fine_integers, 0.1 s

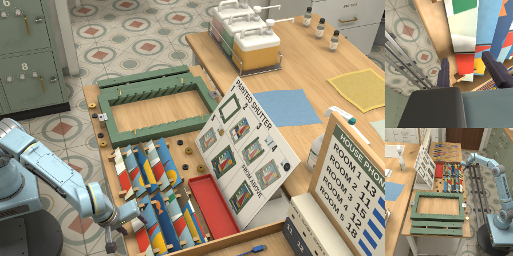R 434 -543 874, 42 -1 -91, 91 -3 42, 57. Base. Camera 329 -1312 1968, 28 69 -67, 93 -36 2
43380,-54306,87410,20064,19478,4327,5710,0,0,0

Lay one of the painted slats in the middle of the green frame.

43608,-54316,87106,20068,19478,4328,5710,2,-25,0
